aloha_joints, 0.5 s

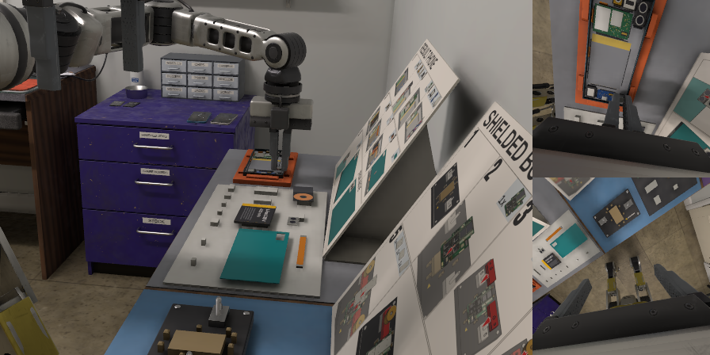R joints 122 20 -86 89 -59 104 -106, 384 -42 285, 0 0 -100, 0 -100 0, 110. L joints 61 93 -66 103 90 -85 -60, 341 492 30, 0 0 -100, 94 35 0, 8. Torso joints 352. Base. Camera 811 -517 394, -42 85 -33, 89 45 3
[1.059, 1.627, -1.150, 1.792, 1.576, -1.476, -1.044, 0.07, 2.132, 0.343, -1.504, 1.553, -1.032, 1.818, -1.845, 1.00, 0.352, 0.000, 0.000, 0.000]

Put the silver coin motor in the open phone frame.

[1.053, 1.632, -1.157, 1.795, 1.580, -1.451, -1.046, 0.00, 2.132, 0.344, -1.504, 1.553, -1.032, 1.818, -1.845, 1.00, 0.352, 0.000, 0.000, 0.000]
